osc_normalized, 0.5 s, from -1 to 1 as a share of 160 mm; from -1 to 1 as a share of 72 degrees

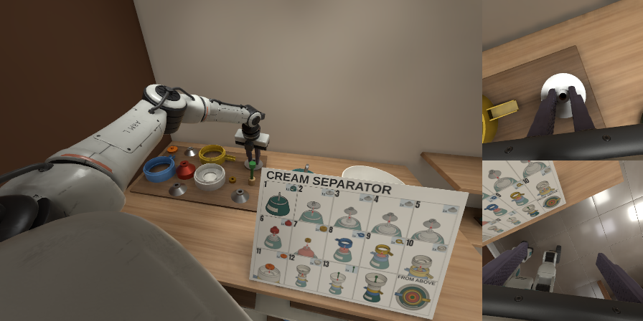R 397 -188 294, -1 0 -100, 0 -100 0, 128. L 642 461 39, 28 11 -95, 36 -93 0, 23. Base. Head 43 38. Camera 133 59 538, 57 54 -61, 69 -73 0

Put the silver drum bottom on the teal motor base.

[0.000, 0.000, 0.000, 0.000, 0.000, 0.000, -1.00, -0.001, -0.079, 0.424, 0.001, -0.002, -0.109, 1.00, 0.000, 0.000, 0.000, 0.000, 0.000]
